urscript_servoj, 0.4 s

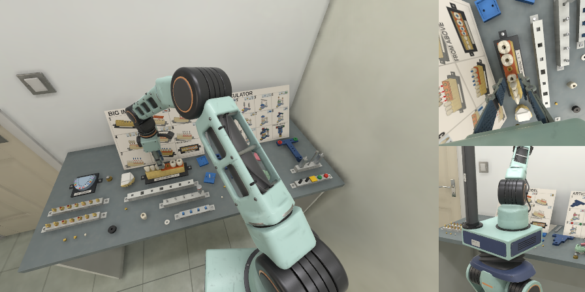R joints -28 55 20 75 -21 53 -52, 490 393 101, 0 0 -100, -96 -26 0, 35. Torso joints 407. Base. Camera -1 133 741, 67 -2 -74, -3 -100 0
servoj([-0.4970, 0.9548, 0.3533, 1.3150, -0.3621, 0.9310, -0.9100])
rq_move(191)
set_torso([0.407])
set_base([0.000, 0.000, 0.0000])

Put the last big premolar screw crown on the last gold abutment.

servoj([-0.5089, 0.8226, 0.3954, 1.4206, -0.3525, 0.9631, -0.9239])
